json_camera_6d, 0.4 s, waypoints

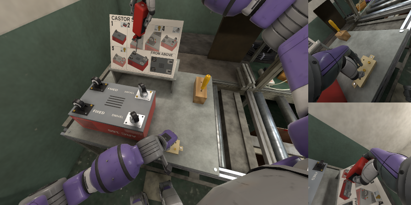R -52 -328 454, -29 40 87, -78 -62 3, 35, tips 17 20 124, 24 71 125, 6 70 125, -10 44 56. L 68 212 565, 0 60 80, -69 58 -43, 17, tips 15 -31 124, 22 -63 125, 4 -63 125, -13 -63 121. Base. Head -17 53. Camera 636, 0 -60 -80
{"right": {"position": [-0.052, -0.328, 0.454], "rotation": [-0.555, 0.669, -0.495, -0.780, -0.625, 0.030], "gripper": 0.035, "thumb": [0.017, 0.020, 0.124], "index": [0.024, 0.071, 0.125], "middle": [0.006, 0.070, 0.125], "ring": [-0.010, 0.044, 0.056]}, "left": {"position": [0.068, 0.212, 0.565], "rotation": [0.727, 0.550, -0.411, -0.687, 0.584, -0.433], "gripper": 0.017, "thumb": [0.015, -0.031, 0.124], "index": [0.022, -0.063, 0.125], "middle": [0.004, -0.063, 0.125], "ring": [-0.013, -0.063, 0.121]}, "base": [0.000, 0.000, 0.000], "head": [-0.288, 0.932]}

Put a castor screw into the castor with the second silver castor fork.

{"right": {"position": [-0.052, -0.329, 0.453], "rotation": [-0.554, 0.669, -0.495, -0.780, -0.625, 0.030], "gripper": 0.021, "thumb": [0.020, 0.061, 0.108], "index": [0.022, 0.050, 0.119], "middle": [0.005, 0.051, 0.118], "ring": [-0.010, 0.044, 0.056]}, "left": {"position": [0.073, 0.223, 0.576], "rotation": [0.728, 0.550, -0.410, -0.686, 0.586, -0.432], "gripper": 0.017, "thumb": [0.015, -0.031, 0.124], "index": [0.022, -0.063, 0.125], "middle": [0.004, -0.063, 0.125], "ring": [-0.013, -0.063, 0.121]}, "base": [0.000, 0.000, 0.000], "head": [-0.287, 0.932]}
